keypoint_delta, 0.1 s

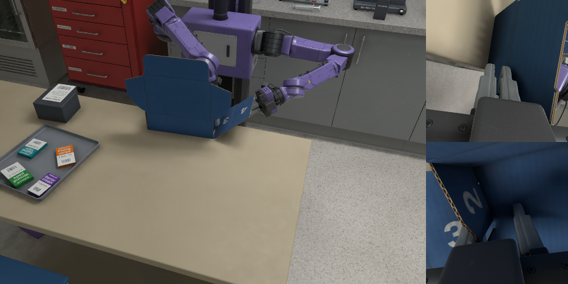R -7 845 1118, 8 95 -29, -96 15 23, 43. L 112 818 1134, -90 32 -30, -36 -93 8, 9. Base. Camera 1716, 0 64 76, 100 0 0

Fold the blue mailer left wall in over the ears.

R502504498506499499498501501 L537502471496489501505512499 B500500500
